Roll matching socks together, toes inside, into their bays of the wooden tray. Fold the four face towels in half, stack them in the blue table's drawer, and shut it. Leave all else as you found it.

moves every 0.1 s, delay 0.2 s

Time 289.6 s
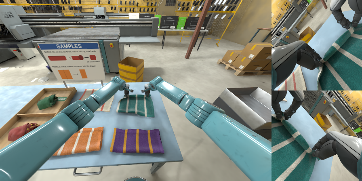C543 R523636383499600501481499598000t510537624i521551625m503553627e562575296 L481636383500600500484500401001t515466625i522450626m505450626e446576294 E500542

hold
hold
R500500502502500500500 L500500502501500499500
R500500504504500500500 L500500504503500499500
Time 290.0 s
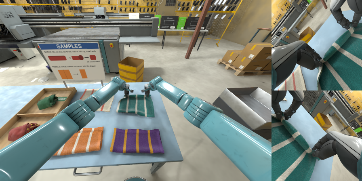C543 R523636383500600500481500598000t510537624i521551625m503553627e561574296 L481636383500600501484501401001t515466625i522450626m505450626e446576294 E500542

R500500505505500501500 L500500505504500499500
R501500506505500501500 L500500506505501499500
R501500507506500501500 L500501506506501499500
R500500507506500501500 L500501507506500499500
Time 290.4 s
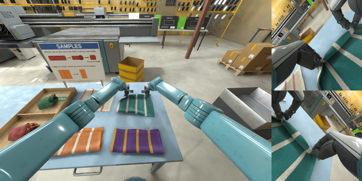C543 R523636385499600504481495598000t510537624i521551625m503553627e561575296 L481636384501600504484505401001t515466625i522450626m505450626e446577293 E500542

R501500507507500501500 L500501507506500499500
R501500507507500501500 L500500507507500499500
R501501507506500501500 L499500507507500499500
R500501507506500501500 L499500507506500499500
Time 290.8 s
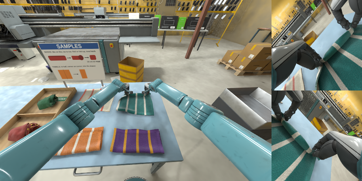C543 R523636388497599514481486597000t510537624i521551625m503554628e562576295 L481636388502599513484513402001t515466625i522449626m505450626e446578293 E500542

R500501507507500501500 L500501507506500499500
R500500507507500501500 L500501507506500499500
R500500507506500501500 L500501507506500499500
R500500507506500501500 L500501507507500498500
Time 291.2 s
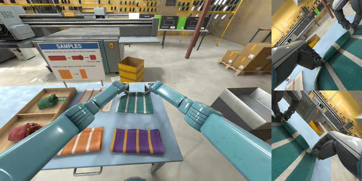C543 R523637391496597523482477595000t510537624i521551625m503554628e562578294 L481636391504597523484523404001t515466625i522449626m505450626e446579292 E500542

R500500507507500501500 L499501507507500499500
R501500507507500501500 L499501507506500499500
R501501507506500501500 L500500507506500499500e508493502
R501501506505500501500 L500500506506500499500
